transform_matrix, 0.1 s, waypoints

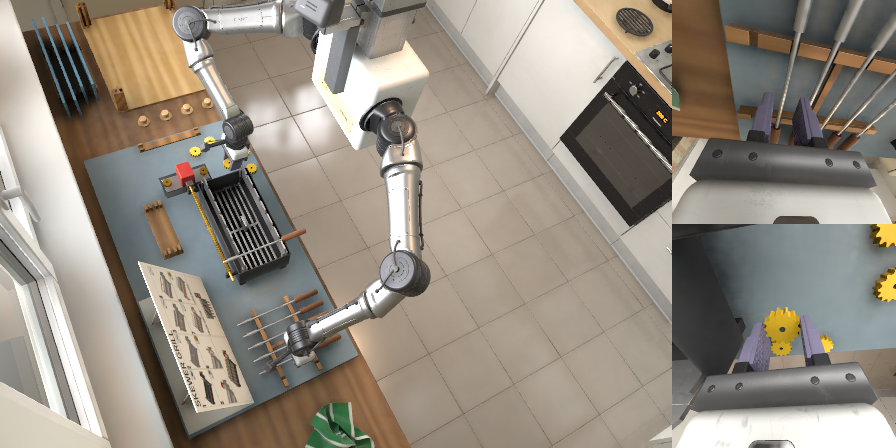R 365 -120 904, 13 0 -99, 6 -100 0, 39. L 449 560 892, 0 0 -100, 0 -100 0, 27. Base. Camera 757 857 2454, -34 -35 -87, -87 46 16
right matrix: 0.990 0.056 0.131 0.365 0.056 -0.998 0.003 -0.120 0.131 0.004 -0.991 0.904; gripper: 0.039
left matrix: 1.000 0.000 -0.002 0.449 0.000 -1.000 -0.002 0.560 -0.002 0.002 -1.000 0.892; gripper: 0.027
base: 0.000 0.000 0.000

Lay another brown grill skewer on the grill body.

right matrix: 0.987 0.083 0.136 0.366 0.083 -0.997 0.006 -0.120 0.137 0.005 -0.991 0.878; gripper: 0.000
left matrix: 1.000 0.000 0.000 0.450 0.000 -1.000 0.000 0.561 0.000 0.000 -1.000 0.892
base: 0.000 0.000 0.001
